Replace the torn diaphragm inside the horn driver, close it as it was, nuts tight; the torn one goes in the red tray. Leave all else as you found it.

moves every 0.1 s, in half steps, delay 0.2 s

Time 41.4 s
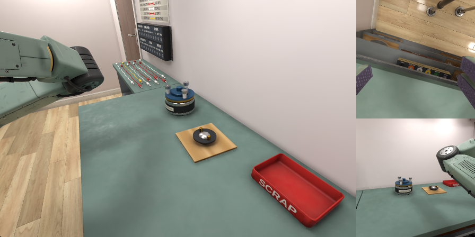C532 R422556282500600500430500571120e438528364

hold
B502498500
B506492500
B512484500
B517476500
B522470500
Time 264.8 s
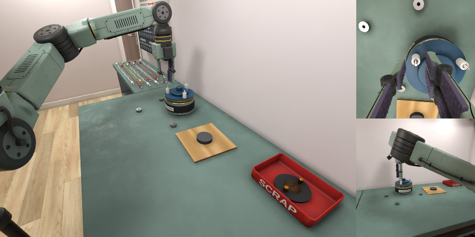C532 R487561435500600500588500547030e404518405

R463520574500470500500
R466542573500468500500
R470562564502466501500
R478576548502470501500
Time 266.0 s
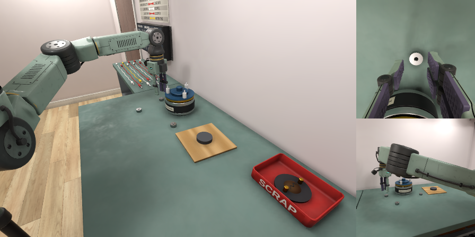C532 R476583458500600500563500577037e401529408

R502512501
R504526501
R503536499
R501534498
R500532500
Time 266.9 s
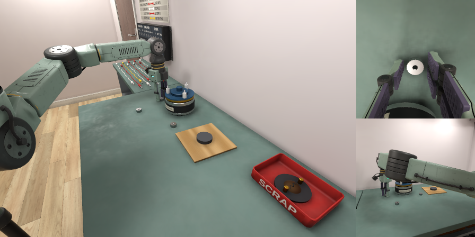C532 R477593458500600500563500577037e400533409

R500498500499500502482
hold
R500500500
hold
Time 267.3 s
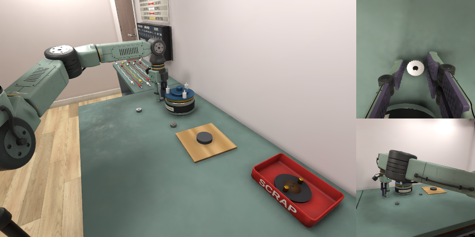C532 R477593458500600500563500577035e401533409

hold
hold
R500500500500500500495
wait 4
R500480500
R500456500
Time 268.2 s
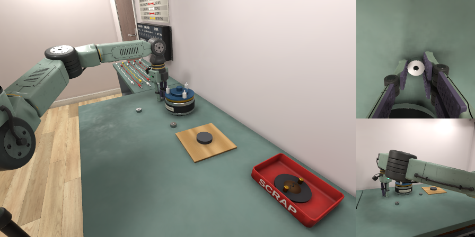C532 R477593458500600500563500577023e401533409

R500428500
R501412498
R507404490500496500500
R510406478500490500500
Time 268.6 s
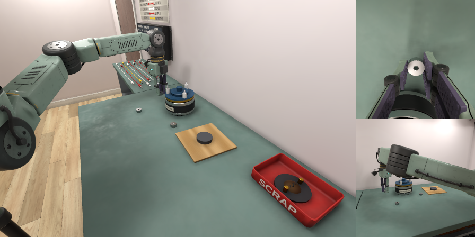C532 R477585458500600500563500577023e402529409

R518416462500478500500
R526428446500468500500
R534448431500462500500
R534470424500464500500
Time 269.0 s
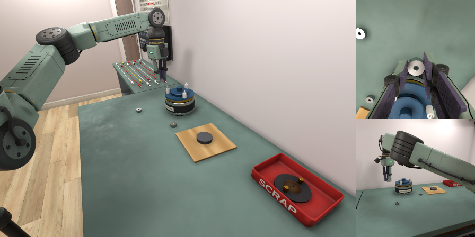C532 R479565454500600500557500582023e404520405

R531490432499470502500e502488494
R525506447497478501500e501498498
R517520468498486499500
R508526484500492500500
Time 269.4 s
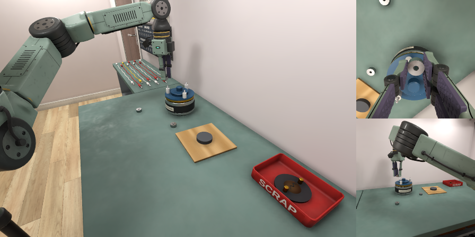C532 R486558438500600501532500595023e404513403

R502520494
hold
hold
hold
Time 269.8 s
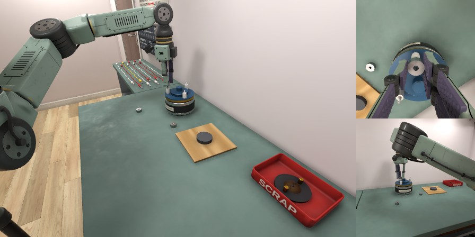C532 R488562434499600500527500596023e404514403

hold
R501500498
R501504498
R501508498
R500510500498500499500
R500510500
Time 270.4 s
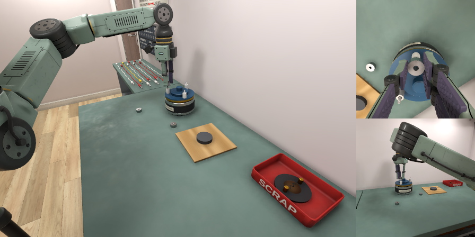C532 R488562434500600500527500596023e404514403

R500508500
R500510500
R500510500
R500510500
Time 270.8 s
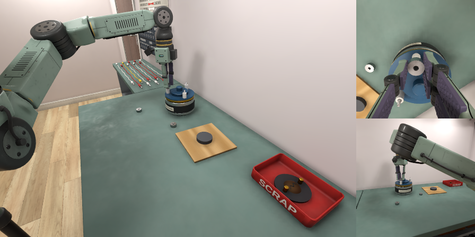C532 R488565434500600500527500596023e404515404

R500508500
hold
R500500500
hold
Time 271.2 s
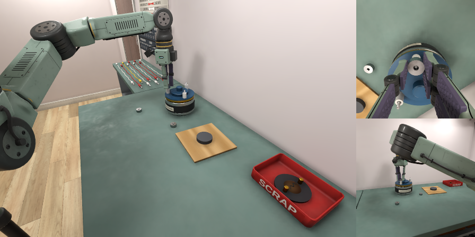C532 R488566434500600500527500596023e403515404

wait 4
R500502500
R500504500500508500500
R500504500500546500500
R500504500500586500500
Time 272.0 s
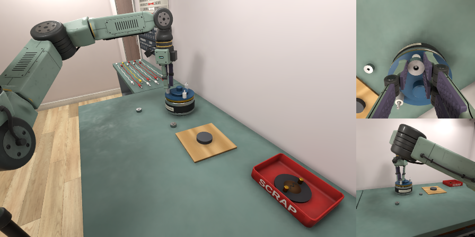C532 R488566434500600500527500596023e403515404

R500504500500606500500
R500504500500612500500
R500504500500616500500
R500504500500614500500
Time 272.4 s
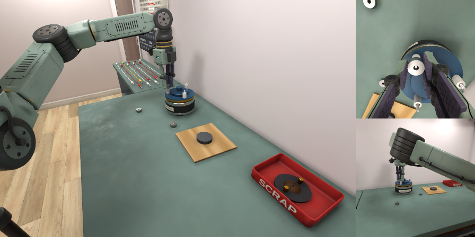C532 R488566434500600500563500578023e403518405

R500502500500614500500
R501502498500614500500
R501502498500614500500
R501502498500614500500
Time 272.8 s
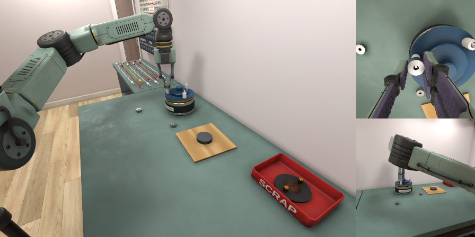C532 R488566434500600500600500496023e404522406

R501502498500614500500
R501502498500614500500
R501502498499614502500e500504500
R501502498499614502500
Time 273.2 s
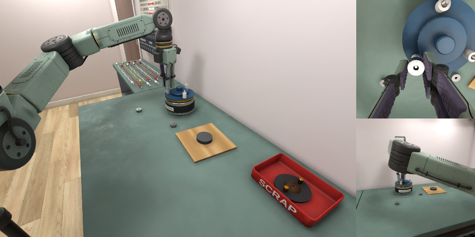C532 R488566434500600500565500424023e404526408

R501502498500612500500
R499502497500612500500e501508503
R499502497500614500500e499486497
R499502497499612502500
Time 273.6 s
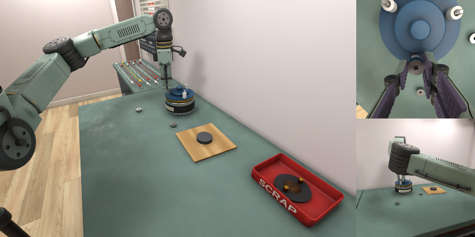C532 R488566434500600500499500400023e404527408

R499502497499614502500
R499502497499614502500
R499502497500614500500e500498500
R499502497499612502500e496486495
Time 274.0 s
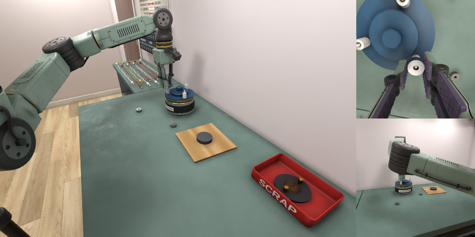C532 R488566434500600500419500441023e404527408

R498502499499612502500
R498502499499612502500
R498502499500612500500
R498502499500606500500
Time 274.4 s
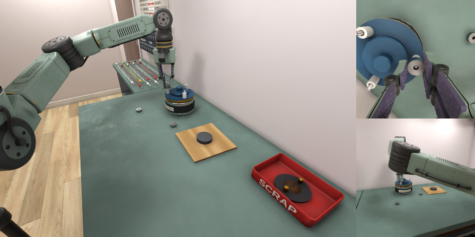C532 R488566434500600500402500520023e404527408

R498502499499566502500
R498502499499524502500
hold
R498502499500500500500
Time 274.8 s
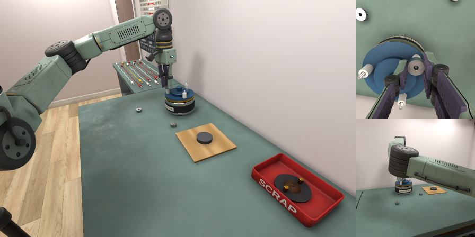C532 R488566434500600500437500577023e405529409

R500500500500500500500
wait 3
R500500500500500500510
R500500500500500500507
hold
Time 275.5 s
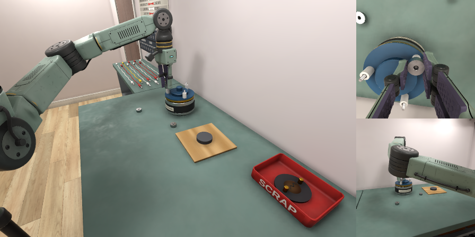C532 R488566434500600500438500579023e405529409

hold
R500500500500496500500
R500500500500462500500e497474493
R498502499500418500500
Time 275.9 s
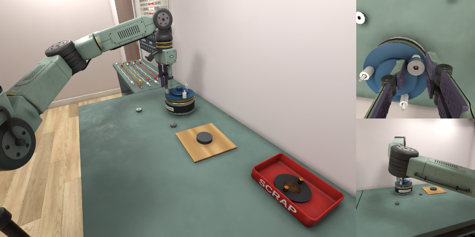C532 R488566434500600500438500579030e405529409

R498500499500394500500e497466491
R500502500500386500500
R499500502500386500500
R500500500500386500500e499494497
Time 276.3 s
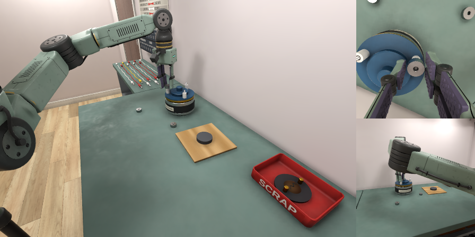C532 R488566434500600500413500550030e404524407

R500498500500384500500
R500500500500388500500
R499500502500388500500
R500500500500388500500
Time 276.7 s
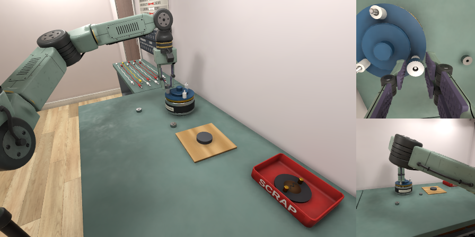C532 R488566434500600500409500458030e404521406

R500500500500384500500
R500500500500386500500e499486494
R500498500501386498500e497500501
R500500500500386500500e498508503
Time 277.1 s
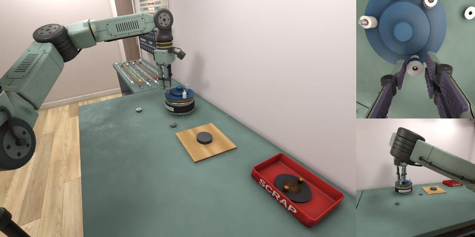C532 R488566434499600500469500405030e404517404

R500502500500384500500
R500500500500386500500e500502500
R500498500500386500500e499504502
R500500500500384500500
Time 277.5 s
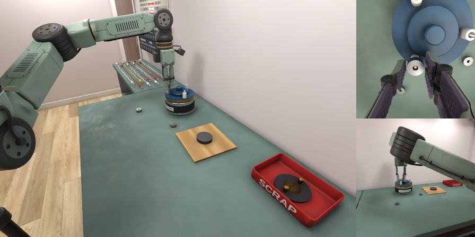C532 R488566434500600500550500413030e404516404

R500500500500386500500e499504502
R498500499500386500500
R500502500500388500500e498500499
R500498500500388500500e499504502
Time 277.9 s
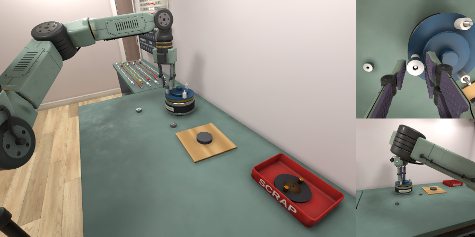C532 R488566434500600500598500479030e403516404

R500500500500388500500
R500500500500386500500e500502500
R501500498500388500500e503504502
R500502500500388500500
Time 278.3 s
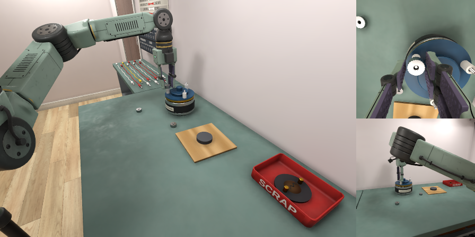C532 R488566434500600500581500559030e403516404

R500500500500422500500
R500498500500466500500
hold
R500500500500500500488
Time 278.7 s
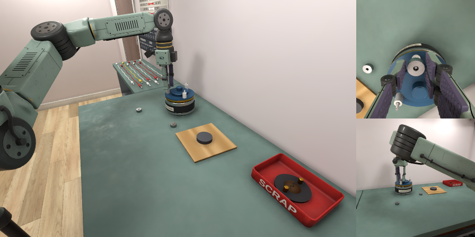C532 R488566434500600500521500598030e403515404

R500500500
hold
hold
R500500500500504500500
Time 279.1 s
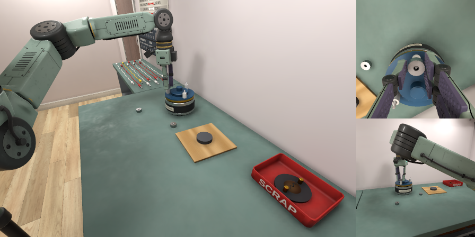C532 R488566434500600500518500598024e403515404

R500500500500538500500
R500500500500582500500
R500500500500608500500
R500500500500610500500
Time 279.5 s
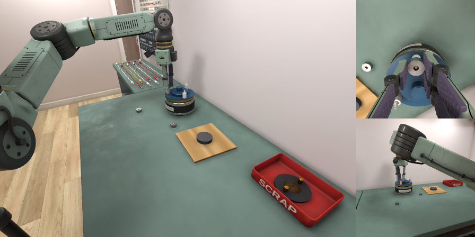C532 R488566434500600500528500596023e403516404

R500500500500612500500
R500500500500614500500
R500500500500616500500
R501500498500614500500
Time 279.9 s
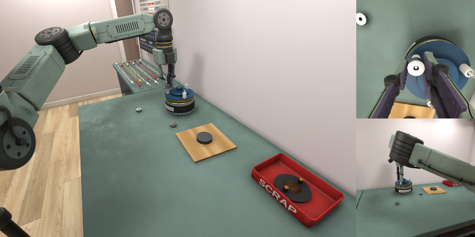C532 R488566434500600500588500547023e403520406

R501500498500614500500
R501500498500612500500
R501500498499612502500e503526507
R501500498499614502500
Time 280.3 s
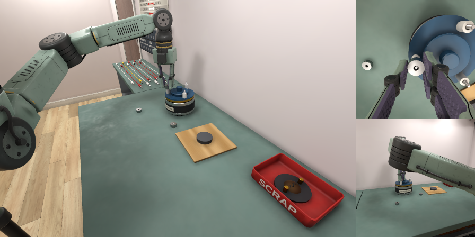C532 R488566434500600501593500464023e404524407

R501500498497614501500e501496498
R501500498498614499500
R499500497500614500500
R499500497500614500500
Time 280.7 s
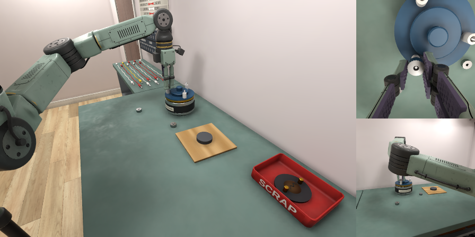C532 R488566434500600500537500407023e404527408

R499500497500612500500e499490497
R499500497500614500500
R499500497500614500500
R499500497499616502500
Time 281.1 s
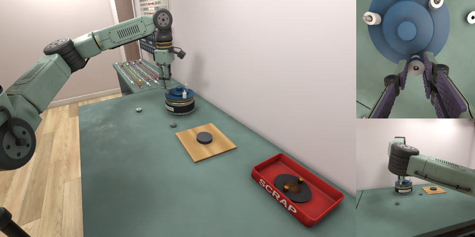C532 R488566434500600500456500410023e404527408

R499500497499614502500e501492498
R498500499500614500500e498484496
R498500499500614500500
R498500499502614501500
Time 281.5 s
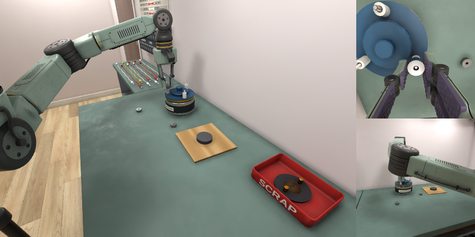C532 R488566434500600500407500463023e404527408

R498500499502616501500
R498500499499612502500
R498500499499578502500
hold
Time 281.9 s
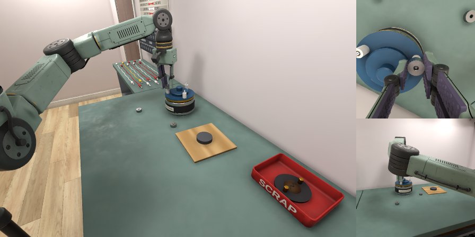C532 R488566434501600500415500553023e404529408

R498498499500506500500
hold
hold
R500498500500498500510
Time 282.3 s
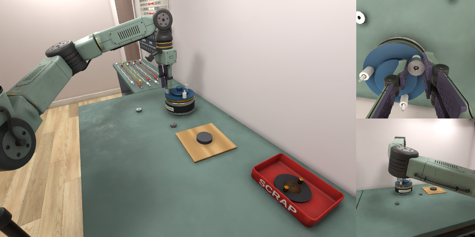C532 R488566434500600500438500579023e405530409

R500500500500498500507
hold
hold
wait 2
R500500500500498500500
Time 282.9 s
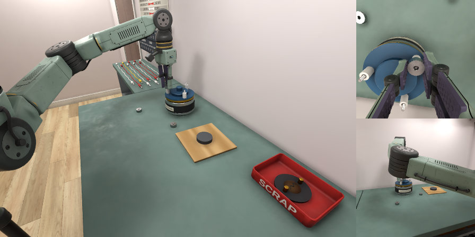C532 R488566434500600500438500579023e405530409

R500500500500464500500e496470492
R500500500500418500500
R498500499500394500500
R500502500500386500500
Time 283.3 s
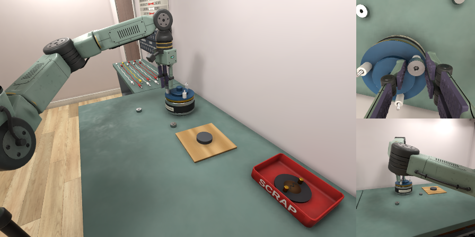C532 R488566434500600500425500566030e404527408

R499500502500384500500
R499498502500386500500
R500500500500384500500
R500500500500386500500
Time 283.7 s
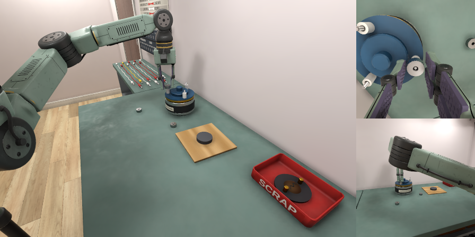C532 R488566434500600500401500489030e404523407

R500500500500388500500
R500500500500386500500
R500500500500386500500
R500500500501386498500e498490496
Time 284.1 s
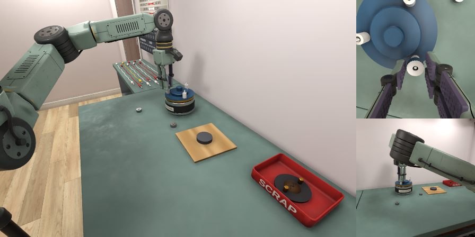C532 R488566434500600500442500419030e404519405

R500498500501384498500e497502501
R500500500500386500500e499510504
R500500500498388499500
R500500500500386500500e499504502
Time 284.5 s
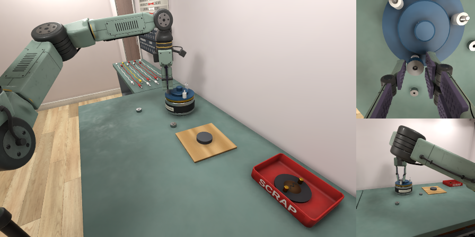C532 R488566434500600500521500402030e403516404

R498500499500386500500
R500502500500388500500e499496497
R500500500500384500500e501506503
R500498500500386500500
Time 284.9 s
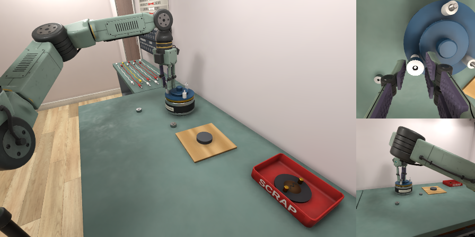C532 R488567434500600500586500450030e403517404

R500500500500386500500e500500500
R500500500500386500500e501506503
R500500500500388500500
R500500500500388500500e499494497
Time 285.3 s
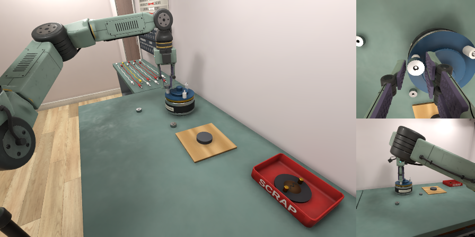C532 R488566434500600500595500531030e403517404

R500498500500386500500e500504500
R500502500500390500500
R500500500500422500500
hold
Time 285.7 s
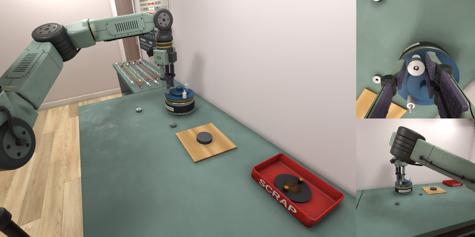C532 R488566434500600500542500591030e403517404

R500500500500494500500
R500502500500500500488
hold
hold
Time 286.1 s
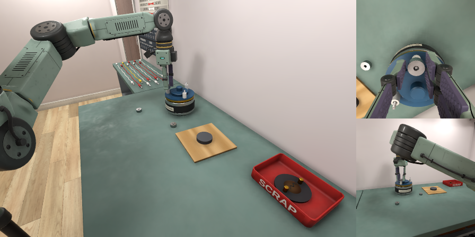C532 R488566434500600500518500598030e403515404

hold
R500500500500504500500
R500500500500538500500
R500500500500580500500
